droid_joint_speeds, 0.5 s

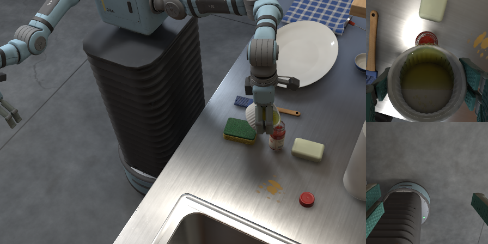R joints 70 0 46 0 -115 0, 553 -212 16, 0 0 -100, 0 -100 0, 120. L joints 1 107 72 -79 96 92, 278 605 135, -3 7 -100, 94 34 -1, 87. Torso joints 289. Camera 984 843 1027, -51 -38 -77, -49 87 -10

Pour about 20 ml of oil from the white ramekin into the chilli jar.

[0.00, 0.00, 0.00, 0.00, 0.00, 0.00, 0.00, 0.02, -0.01, -0.02, 0.01, 0.01, -0.02, 0.37, 0.000]
